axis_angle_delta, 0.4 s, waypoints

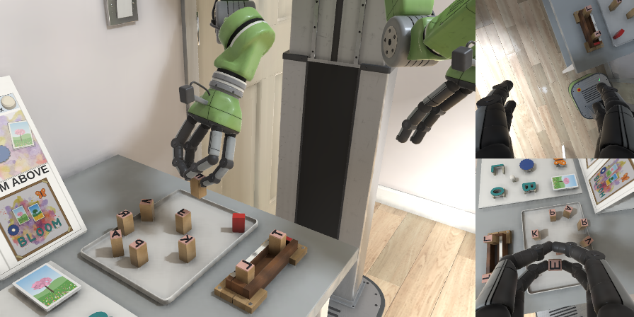R 467 -59 116, 51 -13 -85, -24 -97 0, 0, tips 18 -8 141, 18 2 139, -18 16 144, -18 -16 144. L 364 323 209, 26 -13 -96, -47 -88 0, 126, tips 18 74 147, 18 -74 147, -18 -74 147, -18 74 147. Camera 1004 335 485, -78 -44 -45, -50 87 0

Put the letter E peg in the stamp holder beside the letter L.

right position: 4.2 8.3 -0.1; rotation: 0.06 0.03 1.00 4.3; gripper: 2.4; thumb: 0.0 -1.3 0.4; index: 0.0 1.4 0.6; middle: 0.0 -0.1 0.0; ring: 0.0 0.1 0.0
left position: 0.1 0.1 -0.1
